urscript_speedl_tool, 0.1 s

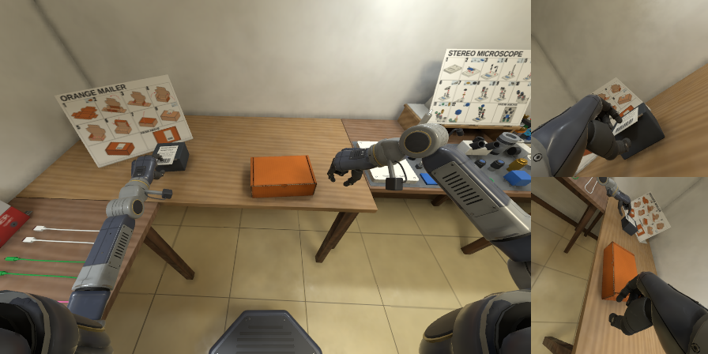R 230 447 384, 7 99 16, -91 0 42, 13, tips 15 27 125, 15 66 125, 6 44 74, -10 40 66, -21 39 60. L -402 518 523, -7 67 74, 7 74 -67, 19, tips 15 -23 125, 15 -70 125, 6 -44 74, -10 -40 66, -21 -39 60. Base. Head 0 48. Camera 1360, 0 74 67, 100 0 0

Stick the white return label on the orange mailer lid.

speedl(in_tool([0.000, 0.000, 0.000, 0.00, 0.00, 0.00]), a=5) # right
rq_move(220) # right
set_thumb([0.000, 0.000, 0.000]) # right
set_index([0.000, 0.000, 0.000]) # right
set_middle([0.000, 0.000, 0.000]) # right
set_ring([0.000, 0.000, 0.000]) # right
set_little([0.000, 0.000, 0.000]) # right
speedl(in_tool([0.001, -0.025, 0.037, 0.04, -0.02, 0.03]), a=5) # left
rq_move(205) # left
set_thumb([0.000, 0.000, 0.000]) # left
set_index([0.000, 0.000, 0.000]) # left
set_middle([0.000, 0.000, 0.000]) # left
set_ring([0.000, 0.000, 0.000]) # left
set_little([0.000, 0.000, 0.000]) # left
set_base([0.000, 0.000, 0.00])
set_head([0.00, 0.00])
